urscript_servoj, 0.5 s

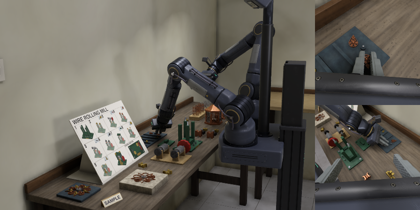R joints 29 -9 0 124 42 59 76, 364 -233 277, 45 65 -61, 78 -62 -9, 110. L joints -19 65 0 90 121 10 21, 569 -117 29, 42 -58 -70, -81 -58 0, 12. Torso joints 514. Camera -203 1873 670, 35 -91 -22, -93 -36 -2
servoj([0.5072, -0.1504, -0.0085, 2.1666, 0.7374, 1.0234, 1.3178]) # right
rq_move(0) # right
servoj([-0.3399, 1.1347, 0.0087, 1.5655, 2.1178, 0.1696, 0.3695]) # left
rq_move(228) # left
set_torso([0.514])

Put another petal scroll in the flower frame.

servoj([-0.3582, 1.1345, -0.0134, 1.5689, 2.1361, 0.1836, 0.3635]) # left
rq_move(245) # left
